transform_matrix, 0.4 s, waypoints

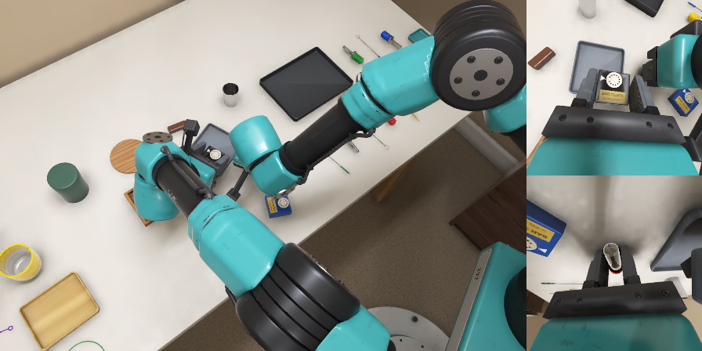R 673 -127 18, 4 -23 -97, 99 17 1, 23. L 764 -73 63, -1 -83 -55, -100 0 2, 50. Camera 481 272 872, 18 -41 -90, -86 -51 5
right matrix: -0.164 0.985 0.045 0.673 0.958 0.170 -0.230 -0.127 -0.234 0.005 -0.972 0.018; gripper: 0.023
left matrix: 0.014 -1.000 -0.012 0.764 -0.552 0.002 -0.834 -0.073 0.834 0.018 -0.552 0.063; gripper: 0.050

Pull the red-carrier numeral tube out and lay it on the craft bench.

right matrix: -0.164 0.986 0.045 0.673 0.959 0.169 -0.229 -0.127 -0.233 0.005 -0.972 0.016; gripper: 0.044
left matrix: 0.008 -1.000 -0.024 0.763 -0.551 0.016 -0.834 -0.073 0.835 0.020 -0.550 0.065; gripper: 0.040
